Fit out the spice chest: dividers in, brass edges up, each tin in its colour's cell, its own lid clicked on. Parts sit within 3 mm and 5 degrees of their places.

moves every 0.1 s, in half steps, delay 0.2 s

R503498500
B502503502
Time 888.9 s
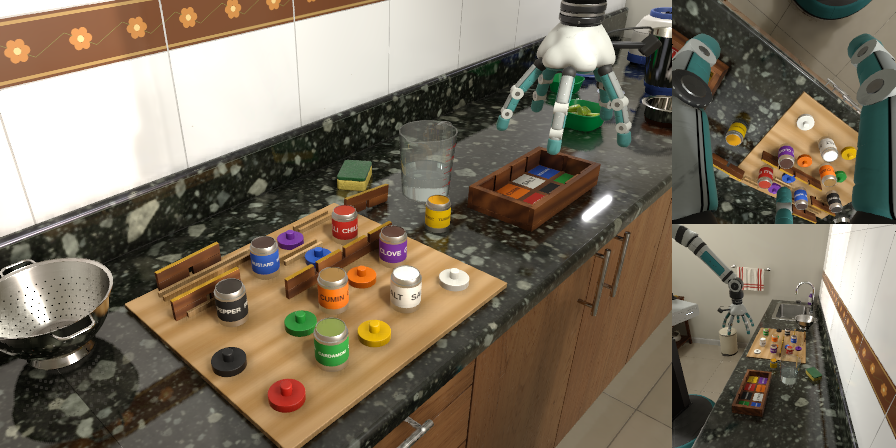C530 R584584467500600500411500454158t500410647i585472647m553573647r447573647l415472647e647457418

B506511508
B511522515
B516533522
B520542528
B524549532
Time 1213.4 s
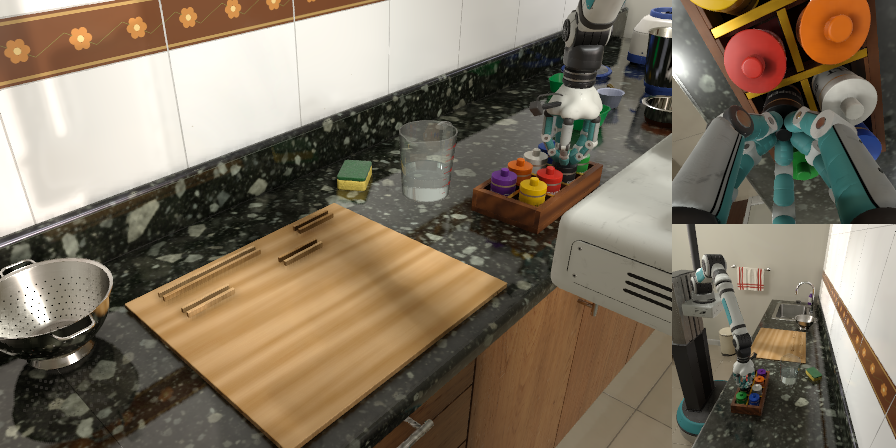C530 R615629536500600500549500587013t500485647i514496648m508511647r492511648l486495647e609497461

Rt500506495i488504492m493490493r507490493l510503493
R498494497i489504494r507490494
Rt500505497m494491495l509503495
Rm495492495r506493495
hold
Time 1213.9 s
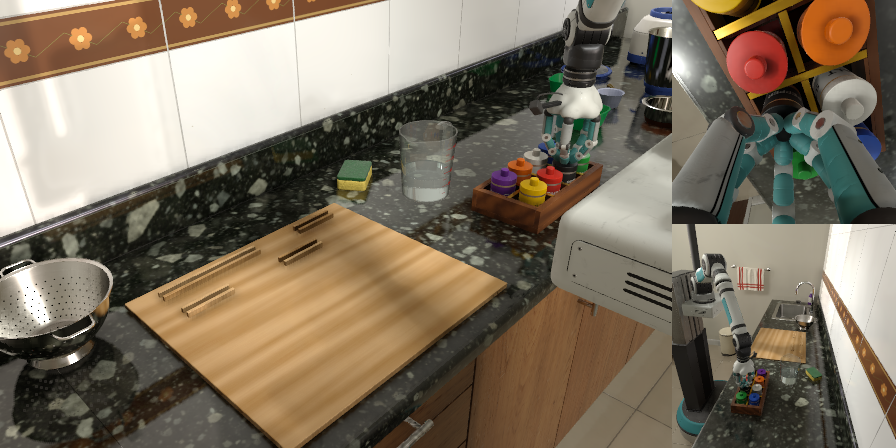C530 R615628535500600499549500587010t500486646i513496647m507510647r492510647l487495646e609496461

hold
R501500497t500505498i492503496m496494496r505494496l507503497
R501502497t500504498i493503496m497495497r505495497l505503497
R499502498t500503498i494502497r504496497
R499502498m497496497l505503497
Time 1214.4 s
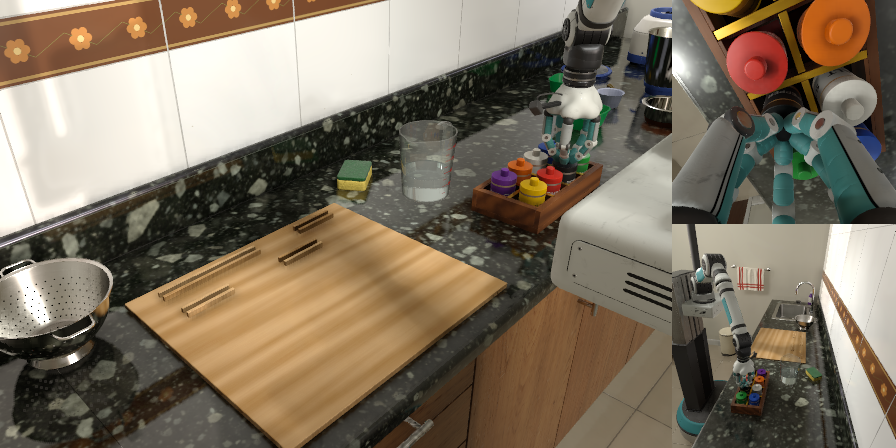C530 R615629535500600499549500587011t500486647i513496647m508511647r492511647l487495647e609496461

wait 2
Rt500502499i496502498m498497498r503497498l504502498
R501502497t500501499i499501499m499499499r501499499l501501499
Rt500499500i501500500m500501500r500501500l499500500
R501500497r500501500
R501488497t500499500i501500500m501501500r499501500l499500500
R501474497t500499500m501501500r499501500l499500500
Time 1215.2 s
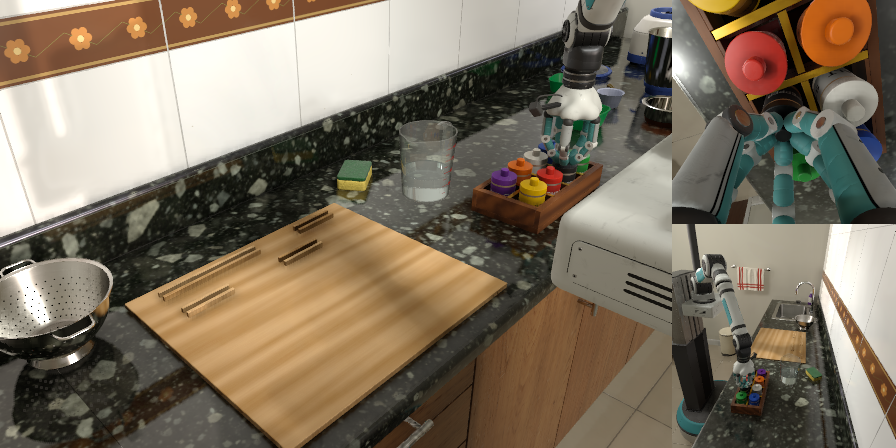C530 R615629535500600500549500587013t500484646i514495647m508512647r491512647l485495647e609497461

R501454497t500497500i503499500m502502500r498502500l497499500
R500444496t500495500i507498500m504505500r496505500l495498500
R500460496i506498500r497505500
hold
R499498498
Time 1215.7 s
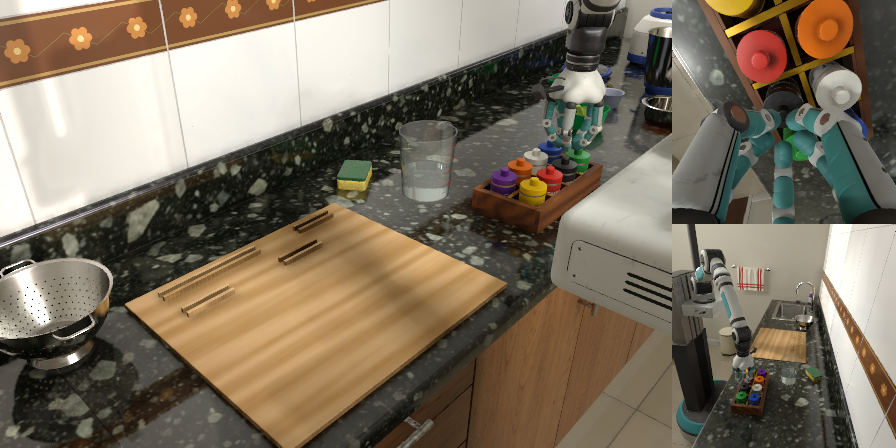C530 R615619535500600500549500587023t500480646i519494647m511515646r488515647l481494647e609491458

Ri500500499
R501496497t500498500i501500499m501501500r499501500l498500500
R500488496t500495500i505499500m503504500r497504500l495499500
R498478497t500492500i508497500m505507500r495506500l492498500
R495464496t500490500i510497500m506509500r494508500l490497500
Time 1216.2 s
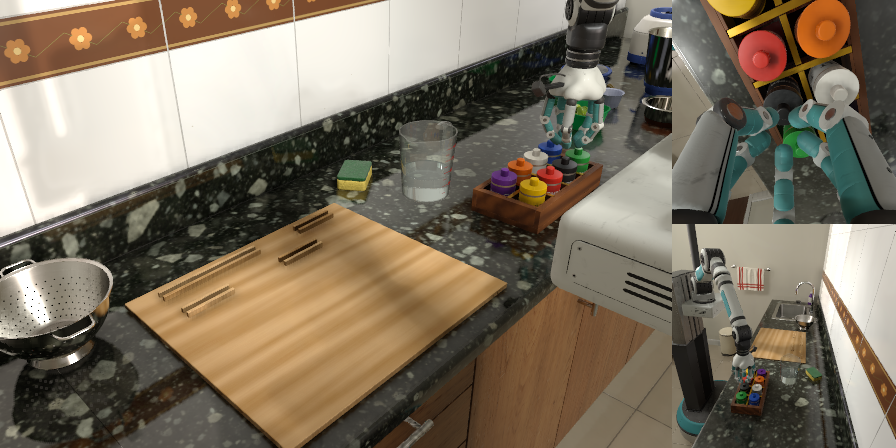C530 R615618535500600500549500587029t500477646i521493646m513518646r487518647l479493647e608490457

R491448496t500489500i511496500m507510500r493509500l489496500
R477430492t500489500i512496500m507510500r493510500l489496500
R460420486t500489500i512496500m507510500r493510500l488496500
R437422480t500489500i512496500m507510500r493510500l488496500
R421434477t500489500i511496500m507510500r493510500l488496500
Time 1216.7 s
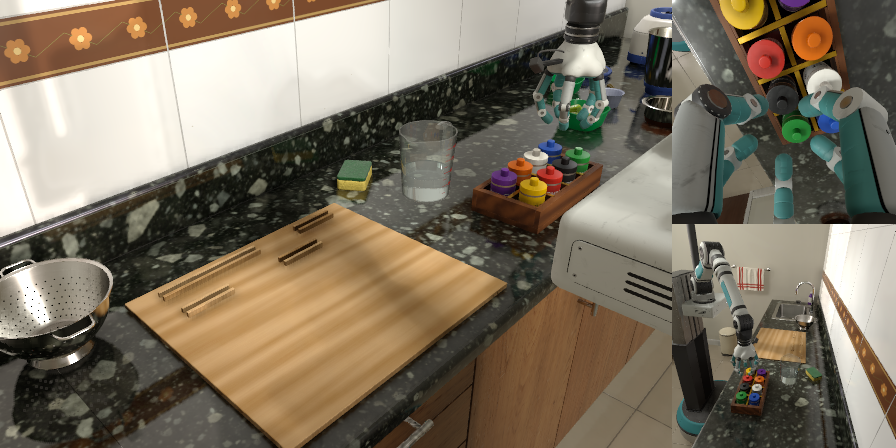C530 R609603534500600500549500587061t500461646i537488646m522531646r477531647l464488647e606481451

R424452478t500489500i511496500m507510500r493510500l489496500
R437468482t500489500i511496500m507509500r493510500l489496500
R458480487t500488500i512496500m507509500r493510500l489496500
R476488490t500488500i512497500m507510500r493510500l488496500
R490494494t500488500i512497500m507510500r493510500l488496500
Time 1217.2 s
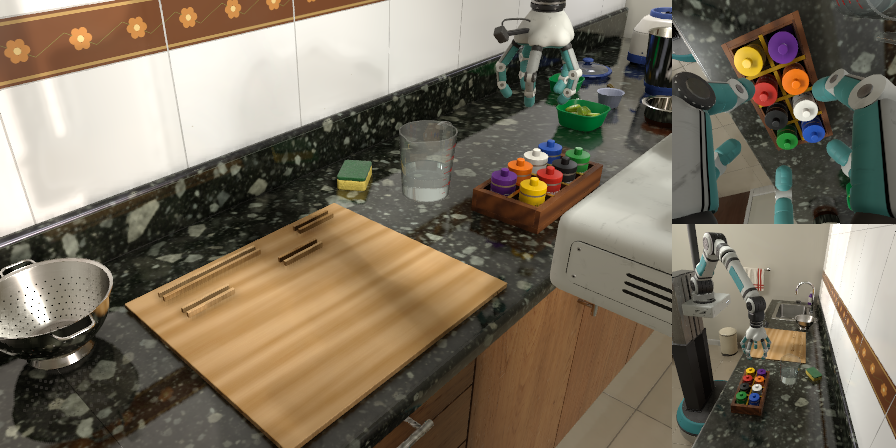C530 R592592530501600500549500587092t500445647i551483647m532544647r468544647l449483647e599474444

R496498497t500489500i511497500m507510500r493510500l489497500
Rt500489500i511496500m507510500r493510500l489497500
Rt500489500i511496500m507509500r493509500l489497500
Rt500489500i511496500m507509500r493509500l489496500
Rt500490500i511496499m507509499r493509499l489496499
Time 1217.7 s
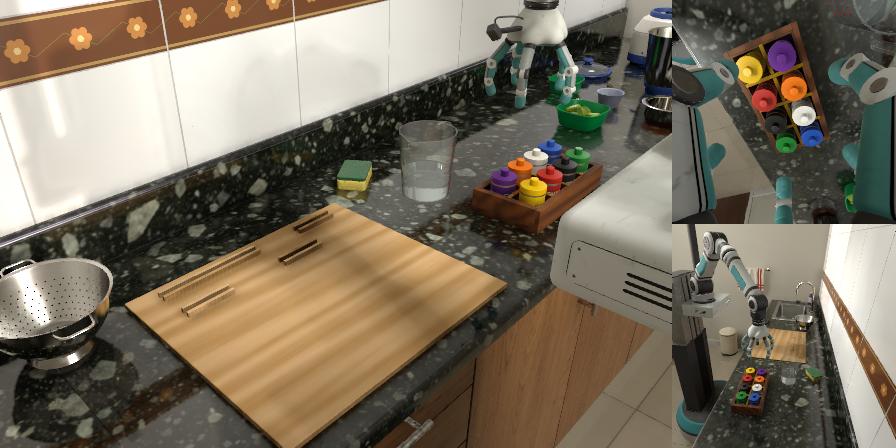C530 R590591529500600500549500587129t500427647i569478647m542559647r457559647l432478647e597473444

Rt500488500i511496500m507509500r493509500l489496500
R503498496t500494501i508497500m505507500r495507500l491497500
Rt500495500m503504500r497504500
Ri501500500l499500500
hold
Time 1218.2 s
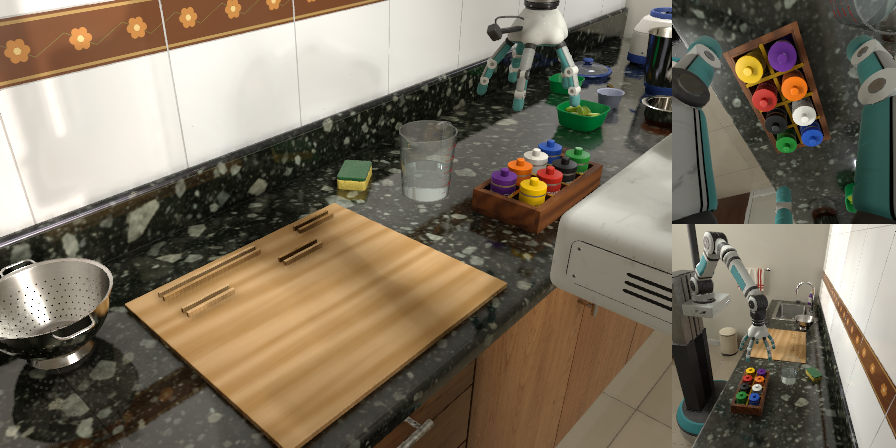C530 R590591529500600500549500587158t500411647i585472647m553572647r447573647l414472647e597473443

hold
hold
hold
hold
hold
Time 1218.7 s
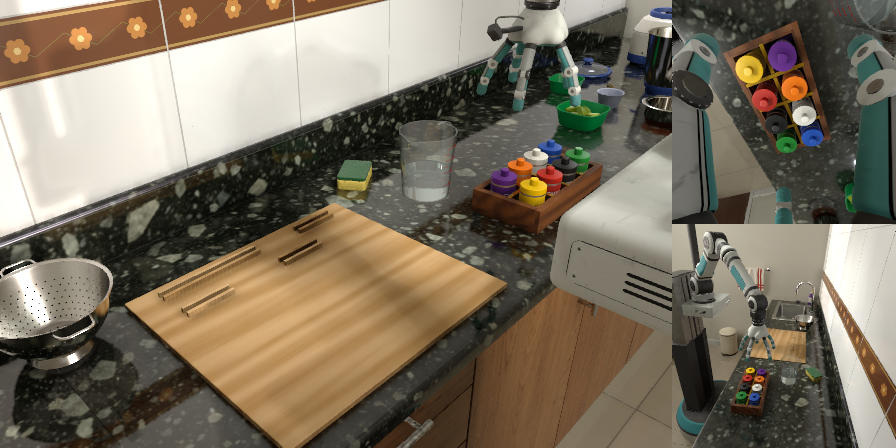C530 R590591529500600500549500587158t500410647i585472647m553572647r447573647l415472647e597473443

hold
hold
hold
hold
hold
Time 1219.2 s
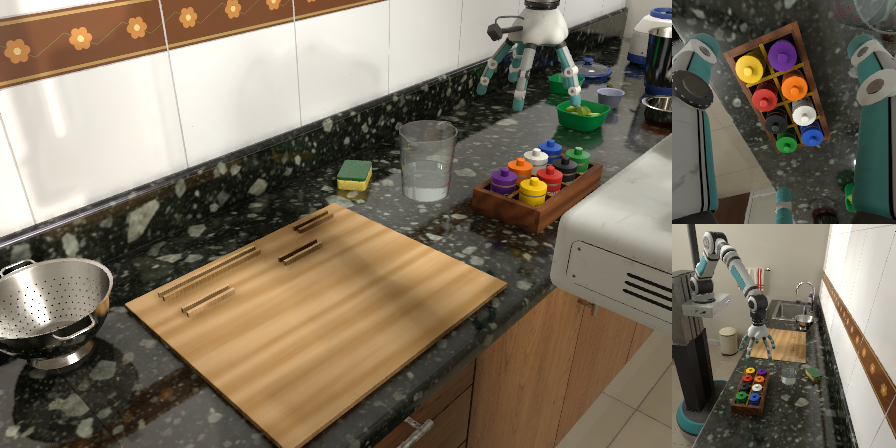C530 R590591529500600500549500587158t500410647i585472647m553572647r447573647l415472647e597473443

done
